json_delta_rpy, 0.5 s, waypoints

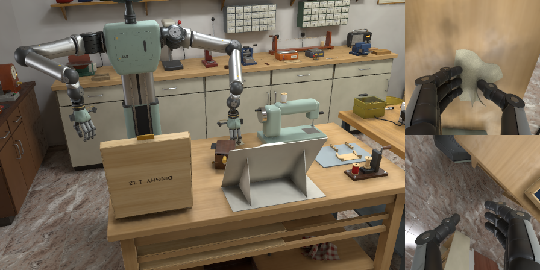R 418 -300 959, 1 0 -100, 72 70 1, 45, tips 0 -32 145, 23 31 147, 0 30 147, -23 30 146. L 362 502 796, 4 -1 -100, -100 5 -4, 26, tips 0 17 141, 23 -27 145, 0 -27 145, -23 -26 145. Base. Camera 2127 -5 1675, -90 16 -41, 20 98 -4

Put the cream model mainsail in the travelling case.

{"right": {"position": {"x": -0.3, "y": -0.2, "z": 0.1}, "thumb": {"thumb_x": 0.0, "thumb_y": -0.3, "thumb_z": -0.1}, "index": {"index_x": 0.0, "index_y": 0.1, "index_z": -0.1}, "middle": {"middle_x": 0.0, "middle_y": 0.1, "middle_z": -0.1}, "ring": {"ring_x": 0.0, "ring_y": 0.1, "ring_z": -0.1}}, "left": {"position": {"x": -1.8, "y": 0.3, "z": -0.4}, "rotation": {"roll": 0.0, "pitch": 0.1, "yaw": 0.0}, "grip": 0.37, "thumb": {"thumb_x": 0.0, "thumb_y": 17.6, "thumb_z": 4.6}, "index": {"index_x": 0.0, "index_y": -3.2, "index_z": 1.5}, "middle": {"middle_x": 0.0, "middle_y": -3.2, "middle_z": 1.5}, "ring": {"ring_x": 0.0, "ring_y": -4.3, "ring_z": 1.5}}, "base": {"forward": -0.1, "left": 0.0, "turn_left": 0.0}}
